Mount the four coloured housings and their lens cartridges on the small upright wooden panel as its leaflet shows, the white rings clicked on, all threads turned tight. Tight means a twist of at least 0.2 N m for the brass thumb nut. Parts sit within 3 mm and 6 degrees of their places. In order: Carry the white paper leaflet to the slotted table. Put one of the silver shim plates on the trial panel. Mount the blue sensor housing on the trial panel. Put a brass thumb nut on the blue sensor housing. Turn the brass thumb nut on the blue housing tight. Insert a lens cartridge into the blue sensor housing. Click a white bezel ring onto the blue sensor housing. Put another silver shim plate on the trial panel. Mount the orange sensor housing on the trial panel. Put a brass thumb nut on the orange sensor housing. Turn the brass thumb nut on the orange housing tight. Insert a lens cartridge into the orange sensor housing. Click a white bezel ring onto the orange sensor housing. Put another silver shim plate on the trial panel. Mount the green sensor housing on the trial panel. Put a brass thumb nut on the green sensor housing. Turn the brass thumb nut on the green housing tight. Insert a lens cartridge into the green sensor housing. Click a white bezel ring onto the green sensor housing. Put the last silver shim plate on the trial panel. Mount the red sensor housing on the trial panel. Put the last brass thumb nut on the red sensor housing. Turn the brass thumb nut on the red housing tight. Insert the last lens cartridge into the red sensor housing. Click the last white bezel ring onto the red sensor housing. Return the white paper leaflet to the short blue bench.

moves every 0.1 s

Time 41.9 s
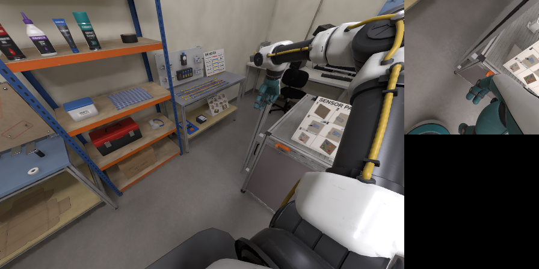C542 R564577393464587466561550561042t515518624i524575626m506575625r490540566l479539560e579504314 E470542

B531566501
B530565501
B529562500
B528560500
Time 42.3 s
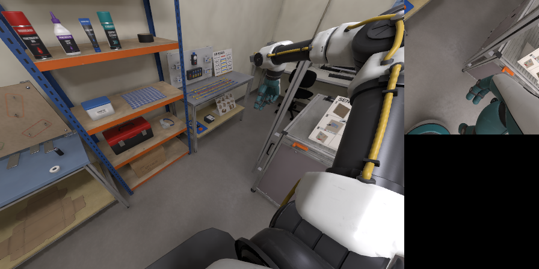C542 R564577393464587466561550561042t515518624i524575626m506575625r490540566l479539560e579504314 E470542

B528558500
B526555500
B524551500
B522547500
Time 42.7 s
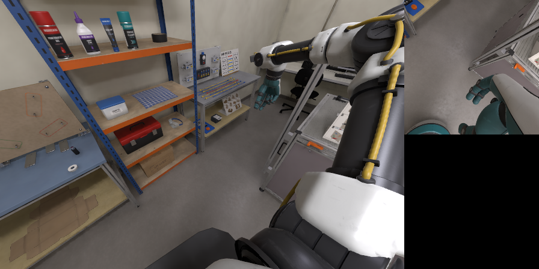C542 R564577393464587465561550561042t515518624i524575626m506575625r490540566l479539560e578504314 E470542

B521544500
B519540500
B517536500
B515532500
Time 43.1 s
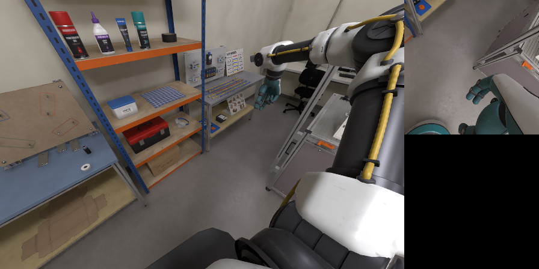C542 R564577393464587466561550561042t515518624i524575626m506575625r490540566l479539560e577504314 E470542

B514528500
B511523500
B509519500
B506514500
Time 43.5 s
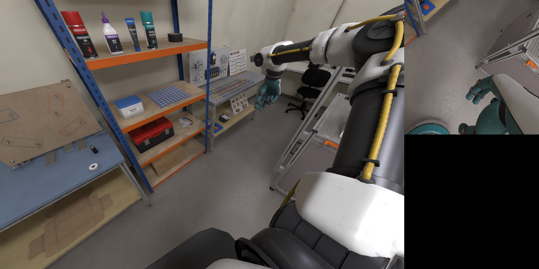C542 R565577393464587465561550561042t515518624i524575626m506575625r490540566l479539560e576504314 E470542

B504509500
B502504501
B502504501
B505508502
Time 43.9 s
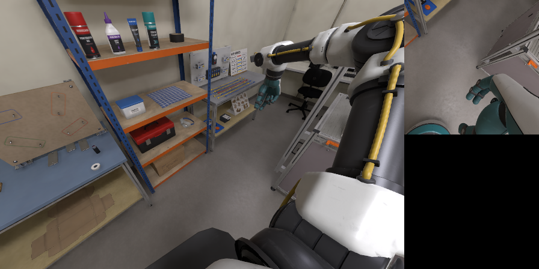C542 R564577393464587465561550561042t515518624i524575626m506575625r490540566l479539560e575504313 E470542

B509515505
B514523507
B518530509
B522537512
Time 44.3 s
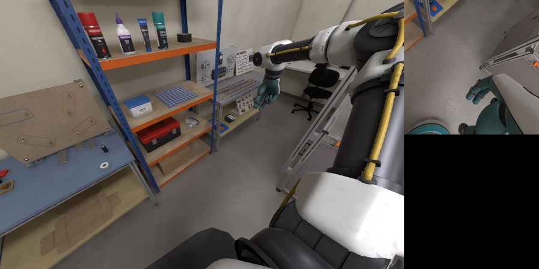C542 R563577392464587466561550561042t515518624i524575626m506575625r490540566l479539560e576503313 E470542

B526543514
B528547515
B531552516
B533557518
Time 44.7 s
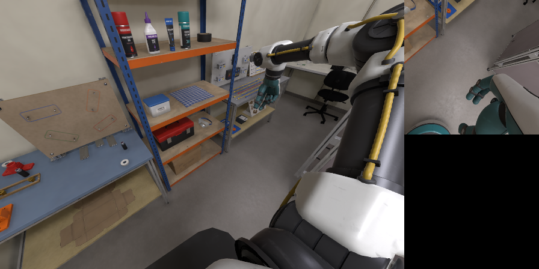C542 R563577393464587466561550561042t515518624i524575626m506575625r490540566l479539560e574504313 E470542

B535559519
B536562520
B537563520
B537563520
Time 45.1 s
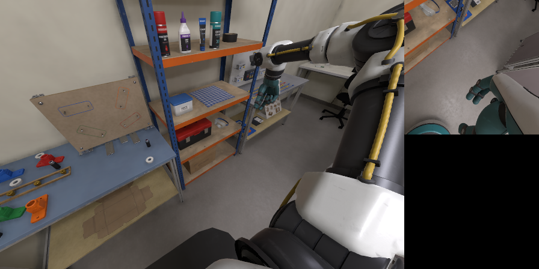C542 R564577393464587466561550561042t515518624i524575626m506575625r490540566l479539560e579504312 E470542

B537562519
B535559518
B533557518
B531553517
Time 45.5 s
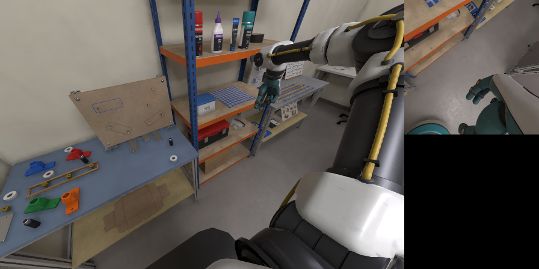C542 R564577393464587465561550561042t515518624i524575626m506575625r490540566l479539560e579504312 E470542

B529549516
B526543514
B522538512
B519532510
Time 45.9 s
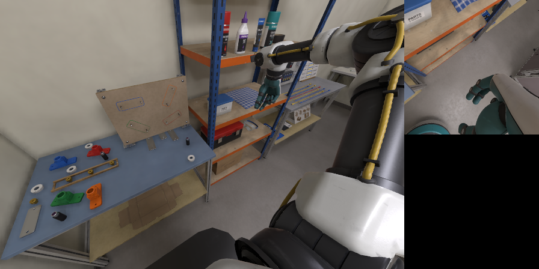C542 R565577393464587465561550561042t515518624i524575626m506575625r490540566l479539560e578504313 E470542

B515524508
R501498497 B510517505
B505509503
hold
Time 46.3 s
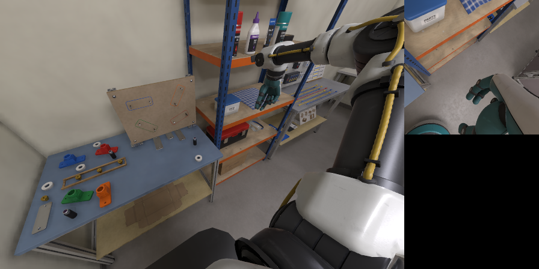C542 R565577393464587465561550561042t515518624i524575626m506575625r490540566l479539560e577504313 E470542

hold
hold
hold
hold
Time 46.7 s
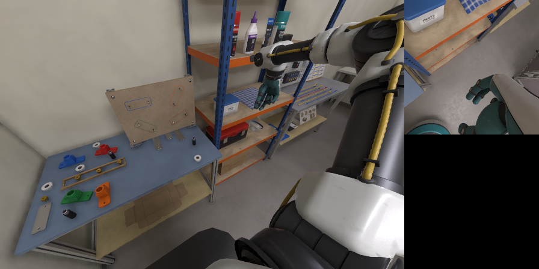C542 R564577393464587465561550561042t515518624i524575626m506575625r490540566l479539560e574504313 E470542

hold
hold
hold
hold
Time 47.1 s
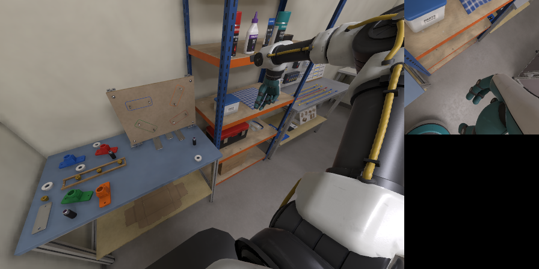C542 R564577393464587466561550561042t515518624i524575626m506575625r490540566l479539560e575504313 E470542

hold
hold
Ri500501500
Rt500494501i499508501m500504501r500500503
Rt500483502i498519502m499514502r499499521l501497511
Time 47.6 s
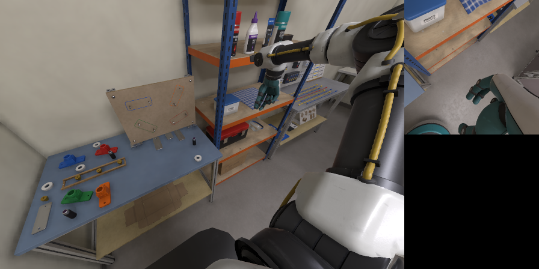C542 R564577393464587465561550561045t515517624i524578626m506576625r490540567l479539560e575504313 E470542

Rt500475500i498522500m498523501r498522548l499508536
Rt500477497i498518497m498523499r496551551l494539547
Ri499512497m499517498r498563530l491561531
Ri499507498r499545507l494555505
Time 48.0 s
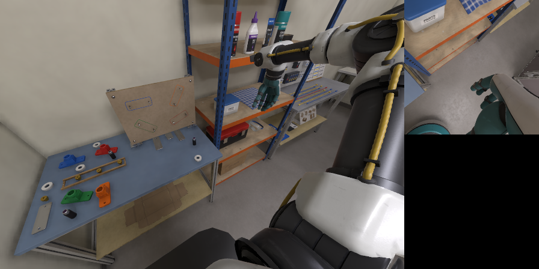C542 R564577393464587466561550561096t515490623i521603625m504603626r487585624l473574610e575504313 E470542

Rr501520498l499526494
Rr501508498l501510495
Rr500503499l500505498
R505499499500496496500l500502499
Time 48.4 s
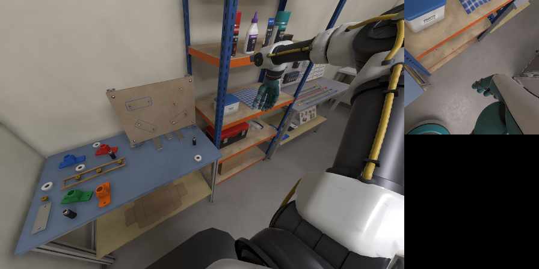C542 R564577393464587466561550561096t515488623i521606624m504606625r488606621l472603603e575504313 E470542

R513501500500491491500l500501499
R516502500501490491500
R514502499501493495500
R511499497503497503500
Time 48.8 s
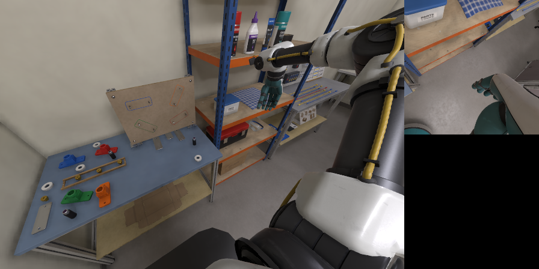C542 R570578393476590463559544568096t515488623i521606624m504606625r487607621l473601604e576505313 E470542

R511498496504501511500
R509499495506503517500
R506500496506503519500
R500502497506502519500
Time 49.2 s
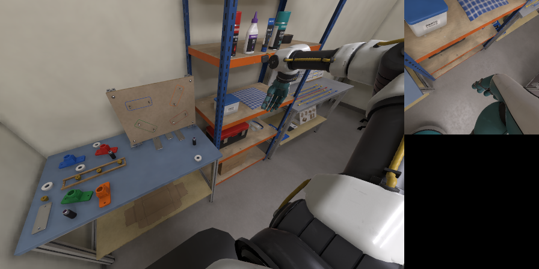C542 R573578393459586470551550570096t515488623i521606624m504606625r487607621l473601604e589513308 E470542

R496502499505501518500
R494505499506497514500
R494506499507492507500
R492509498508487502500
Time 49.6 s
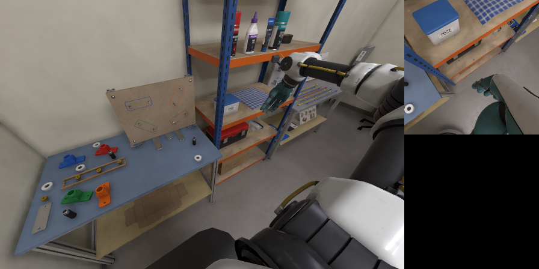C542 R571580393444579474541553574096t515488623i521606624m504606625r487607621l473601604e597526304 E470542

R490510497509484499500
R484512497509483498500
R479512496509482497500
R475511496509482497500
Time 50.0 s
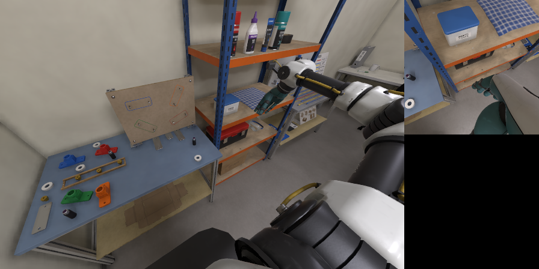C542 R566585393452583472521542588096t515488623i521606624m504606625r487607621l472601604e601538303 E470542

R471511496509482498500e502535501
R468511496509482498500e499543503
R466511496509483499500e495547506
R464509496509483499500
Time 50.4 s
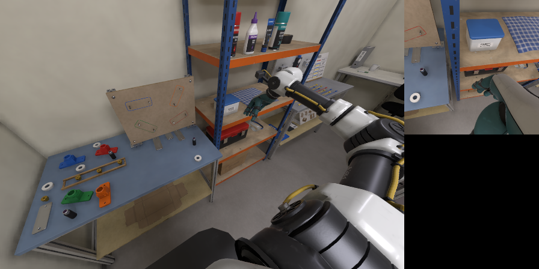C542 R555590392461588472500530595096t515488623i521606624m504606625r487607621l472601604e601553305 E470542

R462510496509483499500
R459507496510484499500
R457507495511484500500
R455507495511484500500
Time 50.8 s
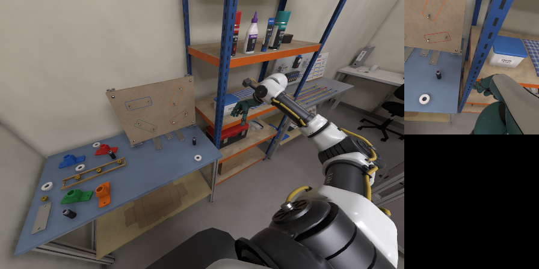C542 R540594390468592476479517596096t515488623i521606624m504606625r487607621l472602604e595569308 E470542

R454506495511484500500
R452504495511485499500
R451502495512486499500
R450500494513486498500
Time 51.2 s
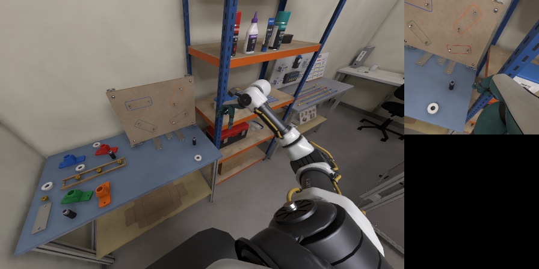C542 R522596389473595485459503591096t515488623i521606624m504606625r487607621l472602604e582586312 E470542

R451496493514487497500
R456492492515489496500
R463488491515491494500
R476489493511494495500
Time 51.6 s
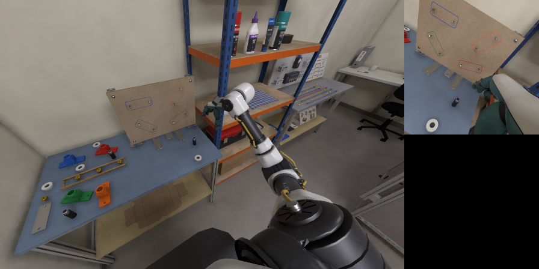C542 R506594387480598500445489583096t515488623i521606624m504606625r487607621l472602604e563600315 E470542

R488493496
R498497499501499499500
hold
hold
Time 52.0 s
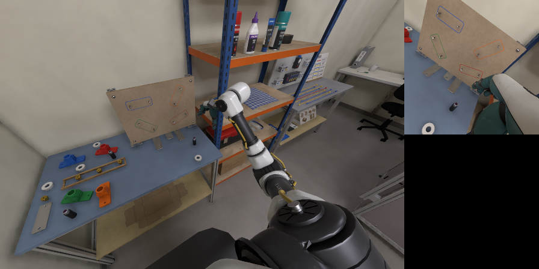C542 R503593387482598504443487581096t515488623i521606624m504606625r487607621l472602604e558602315 E470542

hold
R498498498
hold
hold
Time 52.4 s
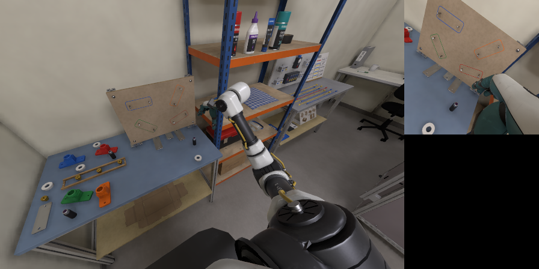C542 R503593387482598504443487581096t515488623i521606624m504606625r487607621l472602603e558602315 E470542

R486501490499497503500
R473503481497493505500
R464505475496491507500
R463504476496491507500
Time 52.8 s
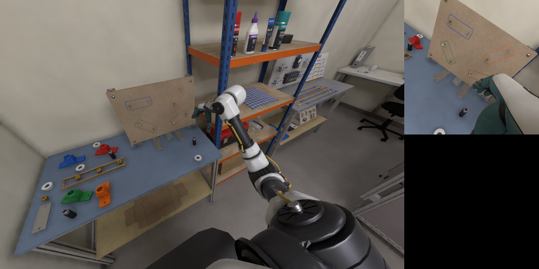C542 R495594381477597499438486577096t515488623i521606624m504606625r487607621l472602603e553605314 E470542

R464505476495491507500
R464505476495491507500
R464505476495491507500
R464505476496492507500
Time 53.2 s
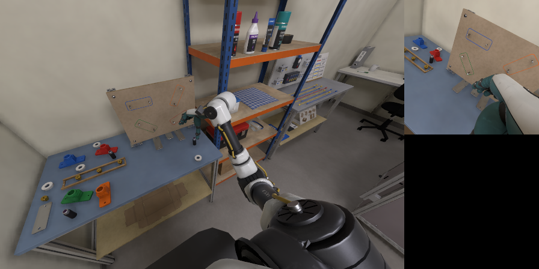C542 R481597372468594490430484570096t515488623i521606624m504606625r487607621l472603603e543611311 E470542

R464504476496492507500
R464504475495491508500
R463504476495491508500
R466505477496492507500
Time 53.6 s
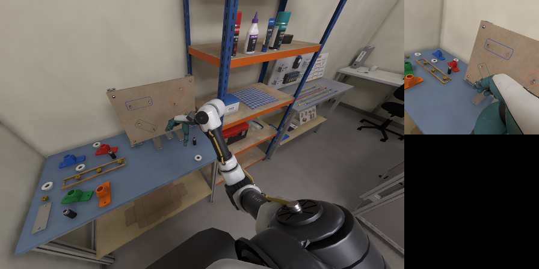C542 R466599363461590480424481563096t515488623i521606624m504606625r487607621l472603603e531615306 E470542

R477502484498495504500
R490500492
hold
hold
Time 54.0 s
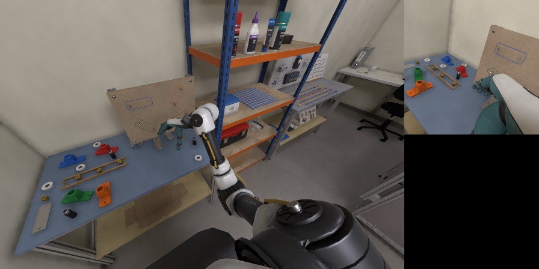C542 R461600359459588476422479560096t515488623i521606624m504606625r487607621l472603603e526616304 E470542

hold
hold
hold
hold
hold
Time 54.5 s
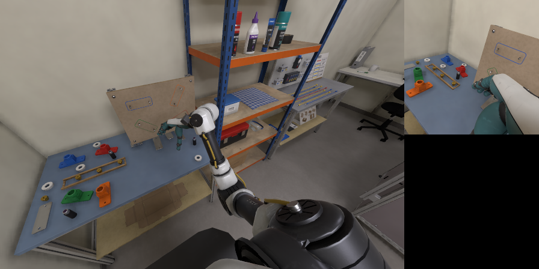C542 R461600359458588476422479560096t515488623i521606624m504606625r487607621l472603603e526616303 E470542

Ri499500500m499487500r500495501
Ri497500500m500461491r500469499l501486505
Ri495500500m501444468r502440476l505455501
Rm502455454r503443450l507439476
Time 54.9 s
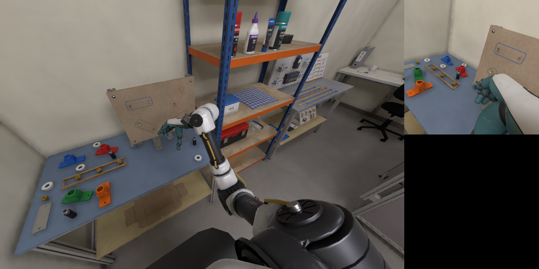C542 R461600359458588476423479560088t515488623i519606624m504577620r488585622l473593608e526616303 E470542

Ri497500500m502479461r499470450l504455453
Rr501493474l501485459
Rr501500493l500499481
Rr501500498l501500496
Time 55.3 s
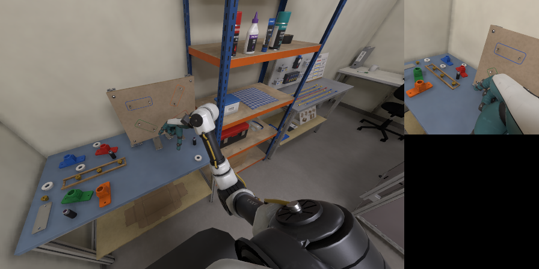C542 R461600359458588476423479560072t515488623i515605624m506544575r490539570l478539563e526616303 E470542

Rt500502501i500497501r500501496l501500497
R500501499503497499500t501516501i500484500
R500505500507492497500t500517498i500484500
R502513503511488495500t500514496i500487494l500500499
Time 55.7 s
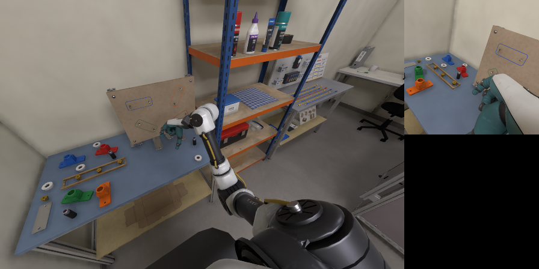C542 R461601359461589478420478556051t515501624i515591625m506544575r490540566l479539560e526616304 E470542

R504521505513487494500t500509492i500494493
R507531508513487494500t500503495i500496493
R509538510513487494500t500504493i500496493
R510543512513487494500t500504498i500497500m500500499
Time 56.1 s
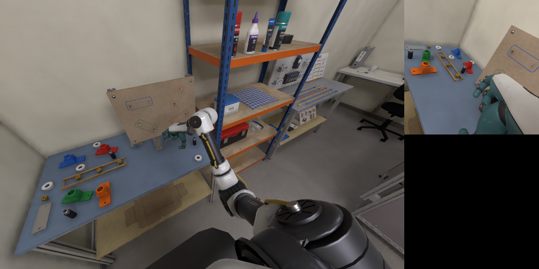C542 R464612363471595488410477536039t515510616i515583616m506544575r490540566l479539560e527617303 E470542

R511546513513488494500t501512497i501490499m500500497r500500498l500501498
R511547514513488494500t500503499i500498499m500500499r500500499l500500499
R512549514512488494500t500506498i501493496m500500498r500500498l500500498
R512549514512488495500t500510498i501490496m500500497r500500497l501500497
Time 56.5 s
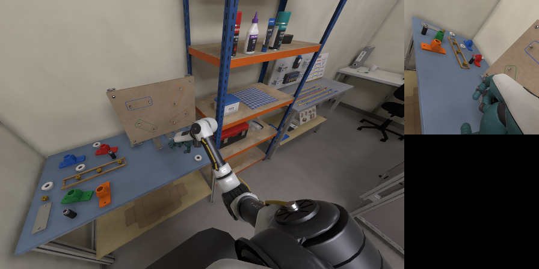C542 R469632369480598500403480517028t515517613i516577614m506544573r490540565l478539558e530619300 E470542

R512549513513488495500t500496498i500504498m500500502r500500501l501500501
R511547513513488494500t500496500i499504500m500500502r500500502
R511545512513487494500t500490499i499510500m500500503l500500502
R509540511514487494500r500500501l500500501
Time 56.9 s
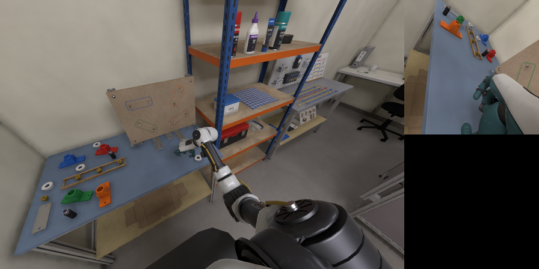C542 R473651376486598513401486498030t515516612i515578612m506544574r490540565l479539559e531619300 E470542

R508534509514487494500t500497499
R506526506514487494500
R504517503513487494500
R502509501510491495500
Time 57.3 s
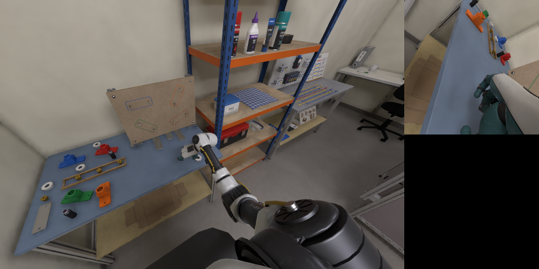C542 R476663379490595528402496479035t515513611i515581612m506544574r490540566l479539560e529620299 E470542

R500503499505495498500
hold
hold
hold
R500498499
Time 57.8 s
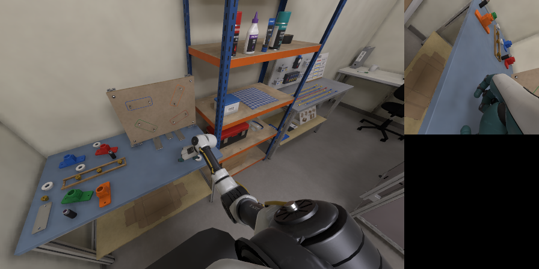C542 R476664380490594532403499474035t515513611i515581612m506544574r490540566l479539560e529620299 E470542

hold
R501498500
hold
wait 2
B501500501
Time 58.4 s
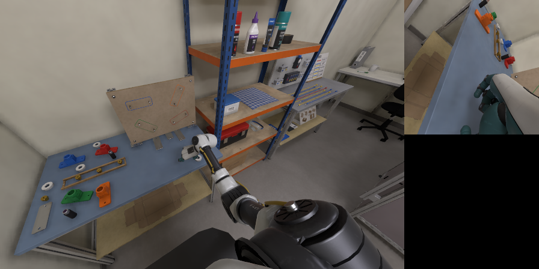C542 R477664380490594532403499474035t515513611i515581612m506544574r490540566l479539560e529620299 E470542

B505500503
B513499508
B522498514
R498500502500500499500 B531497520
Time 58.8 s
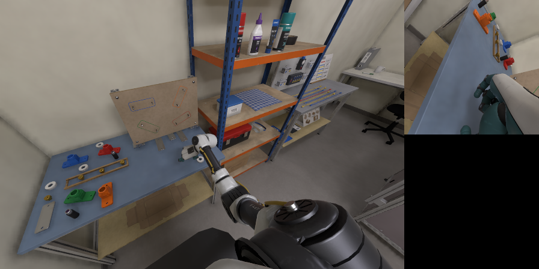C541 R476663381490594533403499474035t515513611i515581612m506544574r490540566l479539560e528620301 E470542

B537497524
B542497527
R498499499 B545497529
B546497530
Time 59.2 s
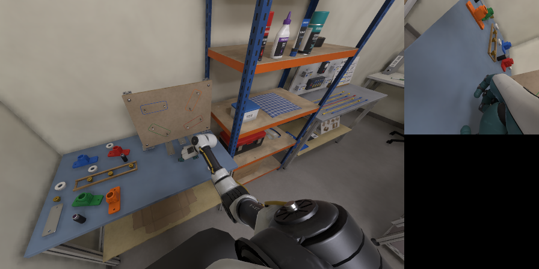C542 R477663380491594532403499474035t515513611i515581612m506544574r490540566l479539560e528620299 E470542

B543498529
B541498528
B537498524
B530498519
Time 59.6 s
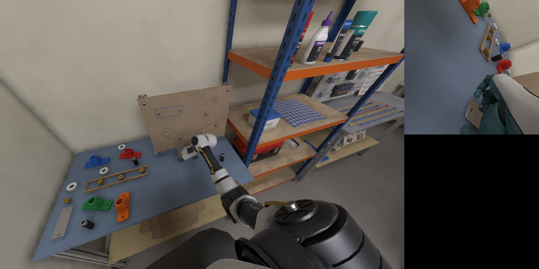C542 R477664379491594532403500474035t515513611i515581612m506544574r490540566l479539560e529620298 E470542

B523498515
B514498509
hold
hold
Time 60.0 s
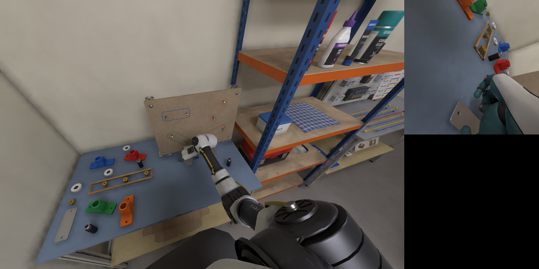C542 R477664379491594532403500474035t515513611i515581612m506544574r490540566l479539560e530620297 E470542

hold
hold
hold
hold
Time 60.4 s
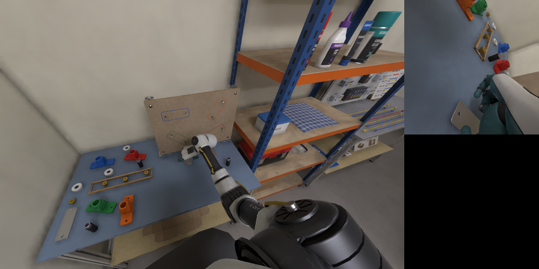C542 R477663380491594532403500474035t515513611i515581612m506544574r490540566l479539560e528620299 E470542

hold
hold
hold
R498497496
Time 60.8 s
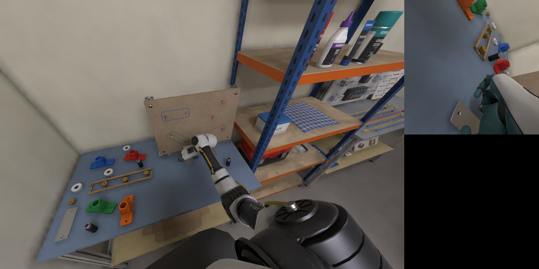C542 R477664380491594532403499474035t515513611i515581612m506544574r490540566l479539560e529620299 E470542

R496496495501501500500
hold
hold
R499498499
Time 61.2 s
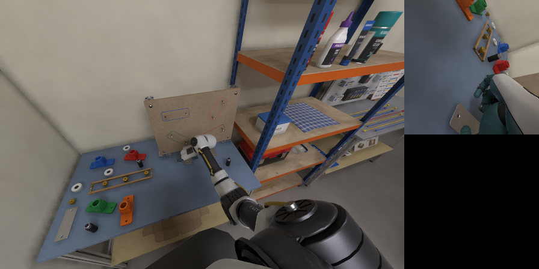C542 R476663379491594533403500475035t515513611i515581612m506544574r490540566l479539560e528620297 E470542

hold
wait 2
R499504502
R498510505
R498514507
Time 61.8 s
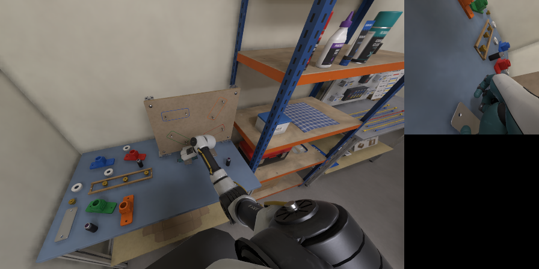C542 R475666381491594533403500475035t515513611i515581612m506544574r490540566l479539560e527620298 E470542

R498514507500499499500
R498513507
R498511506
R499507503
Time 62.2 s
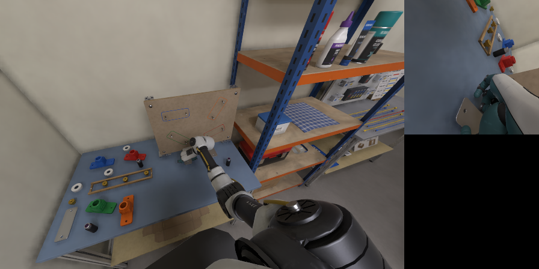C542 R475672383492594533403500474035t515513611i515581612m506544574r490540566l479539560e525618301 E470542

hold
R500499499
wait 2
R500499499
R500501499501501500500
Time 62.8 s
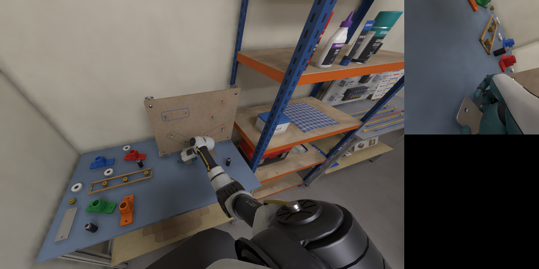C542 R475672384492594533403500474035t515513611i515581612m506544574r490540566l479539560e524617302 E470542

R500503499
R500503499
R500503499
R500503499
